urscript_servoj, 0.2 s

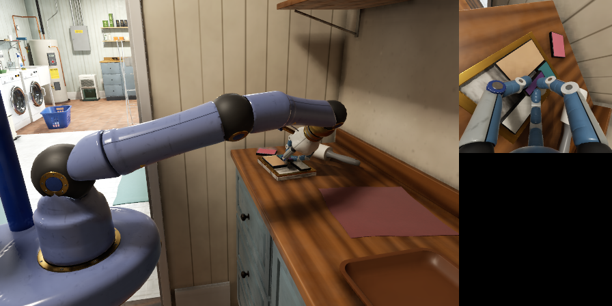R joints 20 71 50 45 0 71 -18, 703 143 46, 3 72 -70, 95 20 25, 13, tips 0 -16 146, 9 6 144, -14 9 147. Torso joints 474. Base. Camera 102 -636 409, 41 84 -34, 90 -44 -2
servoj([0.3474, 1.2377, 0.8656, 0.7849, -0.0049, 1.2309, -0.3111])
rq_move(231)
set_thumb([0.000, -0.016, 0.146])
set_index([0.009, 0.006, 0.144])
set_middle([-0.014, 0.009, 0.147])
set_torso([0.474])
set_base([0.000, 0.000, 0.0000])

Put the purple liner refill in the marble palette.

servoj([0.4063, 1.1858, 0.8866, 0.9404, -0.0123, 1.0946, -0.3866])
rq_move(255)
set_thumb([0.000, -0.014, 0.145])
set_middle([-0.011, 0.006, 0.146])
set_base([0.000, 0.000, 0.0001])
